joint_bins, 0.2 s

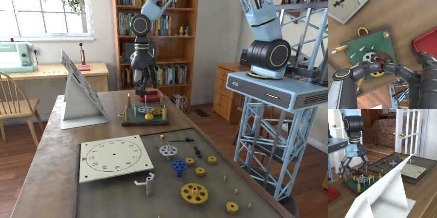R joints 10 25 -12 116 7 40 105, 586 -201 113, 0 -1 -100, -67 -75 0, 5, tips 0 -17 159, 30 95 176, 0 12 160, -30 98 175. Torso joints 475. Base. Camera 912 663 396, -42 -83 -38, -89 45 2

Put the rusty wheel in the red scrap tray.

134 120 125 128 126 136 120 0 128 128 128 128 128 128 128 128 128 128 127 129 128 128 128 128
